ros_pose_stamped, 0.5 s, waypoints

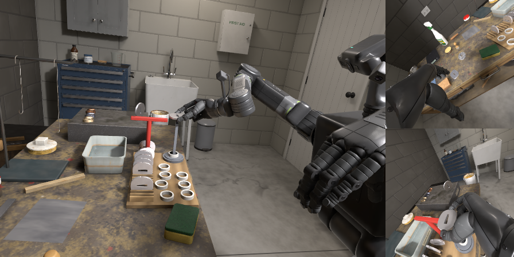R 546 -277 179, 87 0 -50, 1 -100 2, 36, tips 13 11 124, 14 80 126, 6 45 62, -10 43 56, -22 42 51. L 381 281 238, 0 0 -100, -100 0 0, 96, tips 15 12 123, 21 -106 124, 4 -106 125, -13 -107 122, -28 -104 102. Base. Camera 657 542 411, -19 -93 -32, -98 16 12
right_pose: {position: {x: 0.5460, y: -0.2774, z: 0.1788}, orientation: {x: 0.866, y: 0.010, z: 0.500, w: 0.003}}
right_gripper: {position: 0.0364}
right_thumb: {thumb_x: 0.0129, thumb_y: 0.0112, thumb_z: 0.1241}
right_index: {index_x: 0.0145, index_y: 0.0803, index_z: 0.1255}
right_middle: {middle_x: 0.0063, middle_y: 0.0449, middle_z: 0.0624}
right_ring: {ring_x: -0.0098, ring_y: 0.0428, ring_z: 0.0560}
right_little: {little_x: -0.0219, little_y: 0.0423, little_z: 0.0507}
left_pose: {position: {x: 0.3807, y: 0.2812, z: 0.2380}, orientation: {x: 0.707, y: -0.708, z: 0.000, w: 0.001}}
left_gripper: {position: 0.0960}
left_thumb: {thumb_x: 0.0150, thumb_y: 0.0120, thumb_z: 0.1231}
left_index: {index_x: 0.0211, index_y: -0.1056, index_z: 0.1242}
left_middle: {middle_x: 0.0040, middle_y: -0.1062, middle_z: 0.1253}
left_ring: {ring_x: -0.0126, ring_y: -0.1069, ring_z: 0.1215}
left_little: {little_x: -0.0281, little_y: -0.1044, little_z: 0.1022}
base: {forward: 0.0000, left: 0.0000, turn_left: 0.000}

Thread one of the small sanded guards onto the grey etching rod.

right_pose: {position: {x: 0.5445, y: -0.2773, z: 0.1652}, orientation: {x: 0.860, y: -0.013, z: 0.510, w: 0.012}}
right_gripper: {position: 0.0212}
right_thumb: {thumb_x: 0.0159, thumb_y: 0.0302, thumb_z: 0.1221}
right_index: {index_x: 0.0169, index_y: 0.0628, index_z: 0.1227}
right_ring: {ring_x: -0.0099, ring_y: 0.0431, ring_z: 0.0560}
right_little: {little_x: -0.0216, little_y: 0.0423, little_z: 0.0506}
left_pose: {position: {x: 0.3807, y: 0.2812, z: 0.2378}, orientation: {x: 0.706, y: -0.708, z: 0.000, w: 0.001}}
base: {forward: 0.0000, left: -0.0001, turn_left: 0.000}
